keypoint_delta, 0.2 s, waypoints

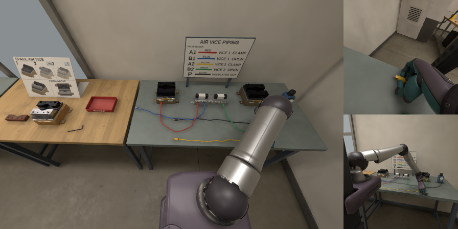R 624 827 372, 39 92 -1, -3 0 -100, 2, tips 18 34 105, 19 58 107, 6 44 73, -10 40 65, -21 39 59. Base. Head 2 54. Camera 822, 0 81 59, 100 0 0

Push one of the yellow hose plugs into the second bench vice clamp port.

R500500499499500496500500505t502514493i503486492m500500497r500500497l501500498 B500500500
